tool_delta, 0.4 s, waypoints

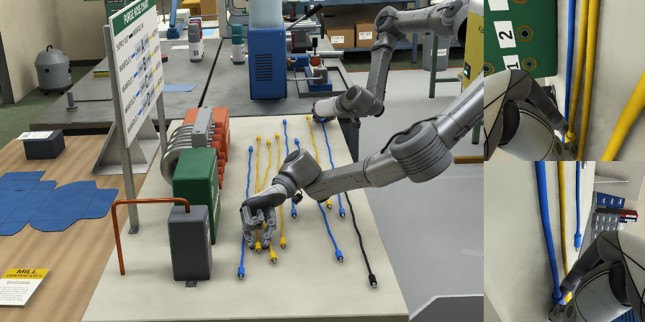R 261 711 2151, 1 57 82, -100 -4 3, 3, tips 16 35 135, 18 62 136, 7 48 68, -11 47 60. L -1 711 1248, -5 57 -82, 100 4 -3, 3, tips 16 -36 135, 17 -63 136, 7 -49 67, -11 -47 60. Base. Camera 724, -2 37 93, 100 5 0

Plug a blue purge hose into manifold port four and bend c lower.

R502500501500500500504t500496500i500504499m500500501r500500500 L502501501500500500504t499505500i499497499m500500501r500500500 B500500500
